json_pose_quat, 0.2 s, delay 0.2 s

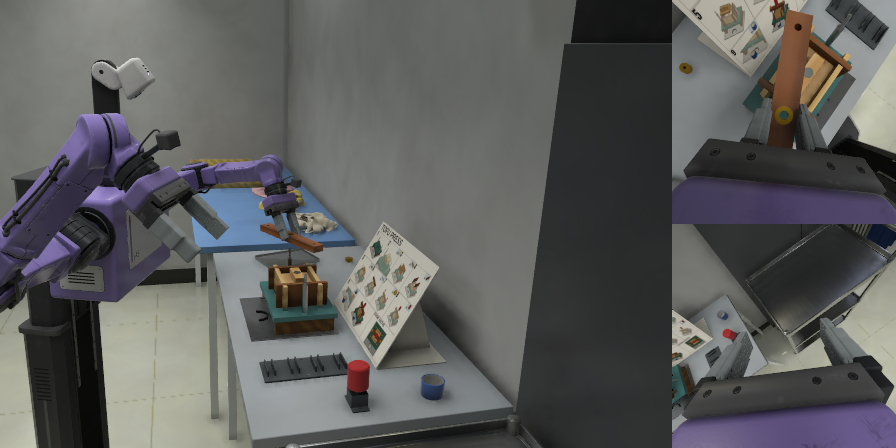R 471 -558 1246, 74 -5 -67, -10 -99 -4, 94. L 445 299 995, 39 -35 -85, -67 -74 0, 34. Base. Camera 759 -1408 1526, -10 96 -27, 99 11 3
{"right": {"position": [0.471, -0.558, 1.246], "rotation": [0.002, 0.911, -0.054, 0.408], "gripper": 0.094}, "left": {"position": [0.445, 0.299, 0.995], "rotation": [0.099, 0.897, -0.348, 0.255], "gripper": 0.034}, "base": [0.000, 0.000, 0.000]}

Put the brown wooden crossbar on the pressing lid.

{"right": {"position": [0.471, -0.559, 1.246]}, "left": {"position": [0.473, 0.229, 0.982], "rotation": [0.140, 0.824, -0.494, 0.238], "gripper": 0.021}}
